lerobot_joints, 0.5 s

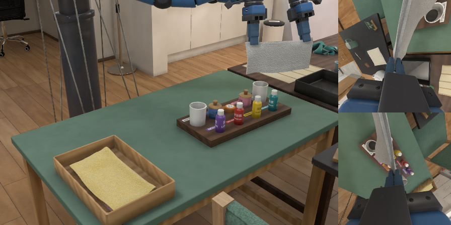R joints -35 64 44 -16 -105 -15, 658 113 1046, 18 -21 -96, 69 -67 27, 5. L joints 8 60 49 14 -88 -138, 801 259 1043, 37 -20 -91, -66 64 -40, 7. Torso joints 667. Base. Camera 1164 -1177 1458, -50 74 -46, 83 56 -1
{"right_j1.pos": -34.9, "right_j2.pos": 63.7, "right_j3.pos": 43.5, "right_j4.pos": -16.5, "right_j5.pos": -104.9, "right_j6.pos": -15.0, "right_grip.pos": 6, "left_j1.pos": 7.8, "left_j2.pos": 59.5, "left_j3.pos": 49.4, "left_j4.pos": 14.2, "left_j5.pos": -88.5, "left_j6.pos": -138.3, "left_grip.pos": 8, "t1.pos": 666.5, "forward.pos": 0.0, "left.pos": 0.0, "turn_left.pos": 0.0}

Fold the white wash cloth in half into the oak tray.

{"right_j1.pos": -34.7, "right_j2.pos": 64.3, "right_j3.pos": 42.3, "right_j4.pos": -16.4, "right_j5.pos": -104.3, "right_j6.pos": -14.6, "right_grip.pos": 5, "left_j1.pos": 7.6, "left_j2.pos": 60.6, "left_j3.pos": 47.3, "left_j4.pos": 14.2, "left_j5.pos": -87.2, "left_j6.pos": -138.8, "left_grip.pos": 6, "t1.pos": 666.5, "forward.pos": 0.0, "left.pos": 0.0, "turn_left.pos": 0.0}
